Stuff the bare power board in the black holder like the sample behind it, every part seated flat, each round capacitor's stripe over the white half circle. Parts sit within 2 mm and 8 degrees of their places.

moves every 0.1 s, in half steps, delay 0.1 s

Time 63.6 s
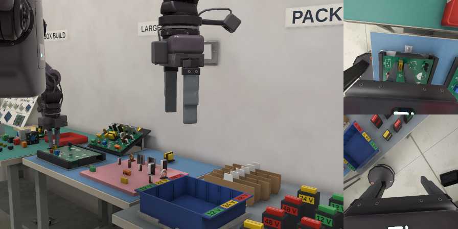C509 R506523403500600500525500403110e440433375 L376591626500600500568500574017e339464595

L548482449e498504499
L565494431e507514510
L576500419e521516523
L583500413e532524530
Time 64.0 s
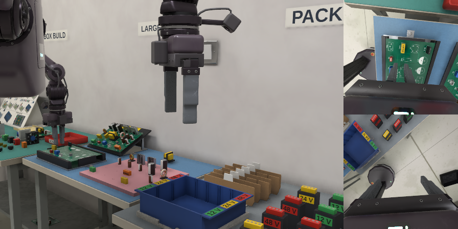C509 R506523403500600500525500403110e440432375 L386587615500600500568500574017e338465594

L585498413
L582498411
L582498411
L582500411
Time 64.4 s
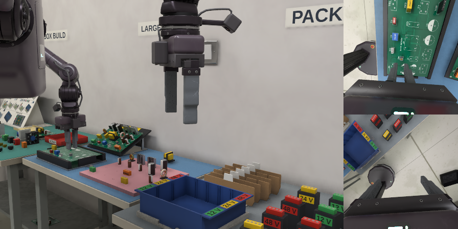C509 R507523403500600500525500403110e440433375 L405587597500600500568500574017e348470603

L582500411
L582498411
L583498413
L582500411e651538512
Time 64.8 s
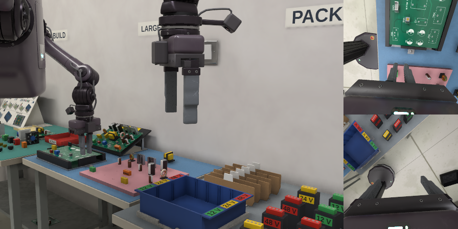C509 R507523403500600500525500403110e440433375 L424587577500600500568500574017e371479613

L582500411e655530496
L583498413e650528479
L582498411e640528465
L581500412498500501507e631524449
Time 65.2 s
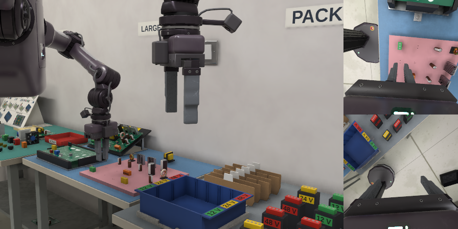C509 R507523403500600500525500403110e440433374 L443587558500600500568500574017e404487613

L573514420
L561526432
L542528452
L526524474
